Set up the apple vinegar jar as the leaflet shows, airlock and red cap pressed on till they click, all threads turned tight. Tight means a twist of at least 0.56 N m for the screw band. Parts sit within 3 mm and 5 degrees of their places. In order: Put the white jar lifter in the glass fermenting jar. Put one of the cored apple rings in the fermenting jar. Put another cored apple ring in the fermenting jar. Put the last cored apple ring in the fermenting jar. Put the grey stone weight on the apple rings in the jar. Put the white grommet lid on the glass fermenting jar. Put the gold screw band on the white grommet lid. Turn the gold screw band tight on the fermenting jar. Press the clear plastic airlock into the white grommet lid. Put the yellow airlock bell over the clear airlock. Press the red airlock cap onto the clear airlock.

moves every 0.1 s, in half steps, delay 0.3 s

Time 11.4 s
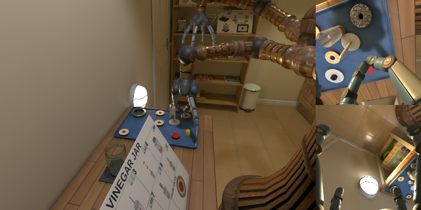C530 R569558566500600500451500413196t500390679i609500679m500609679r391500679e671506577 L533621443500600500596500527000t500508679i646500658m500490680r354500658e630552481

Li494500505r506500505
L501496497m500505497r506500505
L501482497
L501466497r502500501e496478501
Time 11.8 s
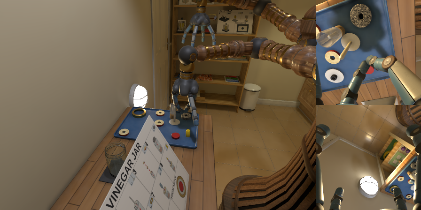C530 R569558566500600500451500413196t500390679i609500679m500609679r391500679e671506577 L533621443500600500596500527000t500507679i639500664m500491679r362500664e630552481

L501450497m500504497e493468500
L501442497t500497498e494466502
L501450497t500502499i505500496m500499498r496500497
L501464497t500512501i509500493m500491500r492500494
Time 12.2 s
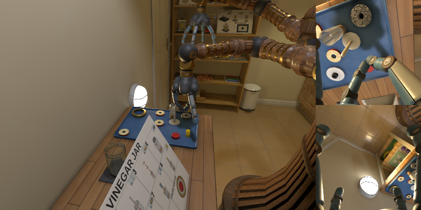C530 R568558566500600500451500413196t500390679i609500679m500609679r391500679e671506578 L533617443500600500596500527000t500507679i635500667m500491679r367500668e630549481

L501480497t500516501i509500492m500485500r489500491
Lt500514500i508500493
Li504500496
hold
